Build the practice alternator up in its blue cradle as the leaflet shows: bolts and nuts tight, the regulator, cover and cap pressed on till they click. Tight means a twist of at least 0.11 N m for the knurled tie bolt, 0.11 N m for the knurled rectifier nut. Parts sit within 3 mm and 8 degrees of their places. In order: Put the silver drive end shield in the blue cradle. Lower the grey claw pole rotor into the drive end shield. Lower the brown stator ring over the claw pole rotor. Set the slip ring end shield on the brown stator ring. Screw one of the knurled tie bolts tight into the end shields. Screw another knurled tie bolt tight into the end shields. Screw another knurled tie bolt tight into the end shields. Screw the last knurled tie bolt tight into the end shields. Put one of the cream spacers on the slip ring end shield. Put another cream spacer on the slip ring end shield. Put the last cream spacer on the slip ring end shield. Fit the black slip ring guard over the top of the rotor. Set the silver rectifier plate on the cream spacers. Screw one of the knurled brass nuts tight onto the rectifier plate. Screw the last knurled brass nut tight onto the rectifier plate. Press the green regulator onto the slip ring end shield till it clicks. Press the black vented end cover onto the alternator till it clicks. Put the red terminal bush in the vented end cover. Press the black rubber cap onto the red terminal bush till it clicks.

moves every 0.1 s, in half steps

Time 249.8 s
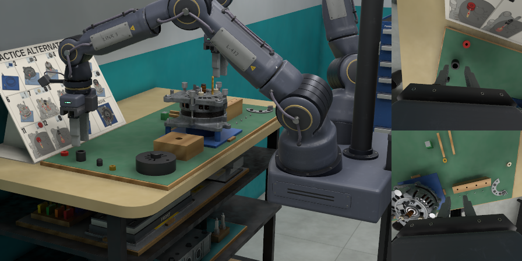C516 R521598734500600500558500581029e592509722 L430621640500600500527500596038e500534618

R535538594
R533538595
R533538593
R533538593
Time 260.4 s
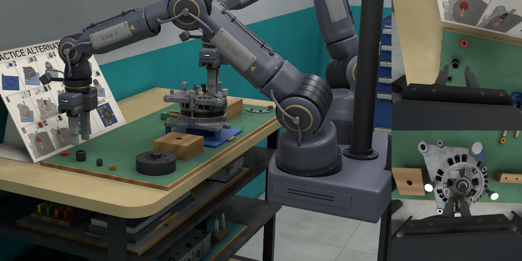C516 R514601690500600500534500594021e583509709 L430620640500600500541500591038e500534617

R502448502 L502492500500560500500
R507428511500504500500 L504502502500550502500
R515424524500512500540 L504510502500534502500
R530448553500524500540 L502508502500516500500
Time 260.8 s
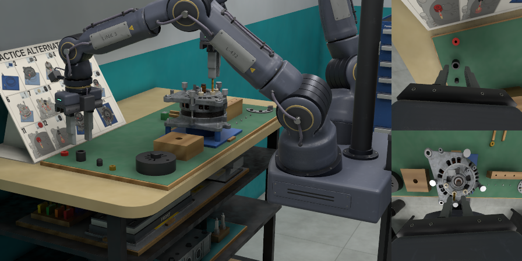C516 R515588692499600500537500593021e588507711 L430621640499600500571500571038e500534615

R546476583500536500540
R554502596500542500540 L502498502
R554518596500542498540
R552530595500542498540
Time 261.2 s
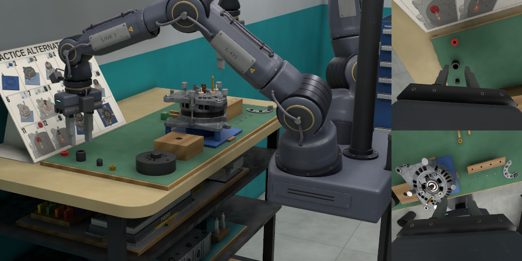C516 R525587712500600500563500578052e600506718 L430621640500600500572500569038e499534615

R549538593502540500540
R549542589502540500540
R549544589500540500540
R549548591500540500532
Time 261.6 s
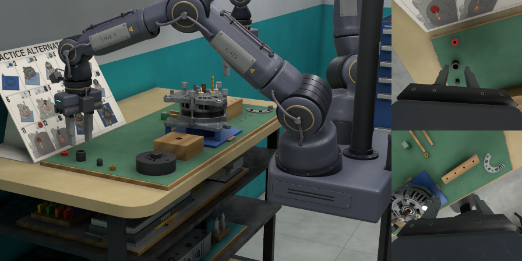C516 R535596731500600500583500556087e607507723 L430621640500600500572500569038e499534615

R549548589502538500500
R549548589502540500500
R549548589500540500500
R546548585500538500500
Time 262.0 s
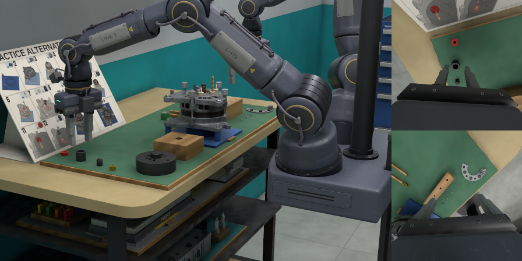C516 R545607751500600500596500529104e607508725 L430621640500600500572500569038e499534615

R546550585502538500500
R541552576502532500500
R533552559502526500500
R520548534500516500500
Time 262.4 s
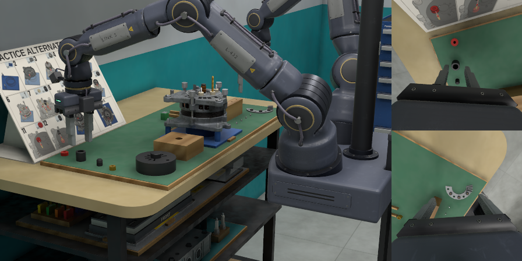C516 R553618767501600500600499505104e601509729 L430621640500600500572500569038e499534615

R509540511500506502500
R502522502
hold
hold
hold
